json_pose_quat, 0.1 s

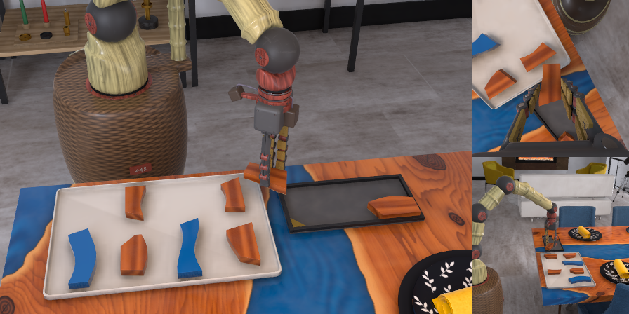R 610 194 869, 0 -1 -100, -72 69 0, 48. Base. Camera 1505 -245 1678, -73 30 -62, 37 93 1
{"arm": {"position": [0.610, 0.194, 0.869], "rotation": [0.002, 0.394, -0.919, 0.003], "gripper": 0.048}, "base": [0.000, 0.000, 0.000]}

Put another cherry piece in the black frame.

{"arm": {"position": [0.619, 0.224, 0.868], "rotation": [-0.001, 0.469, -0.883, 0.000], "gripper": 0.035}}
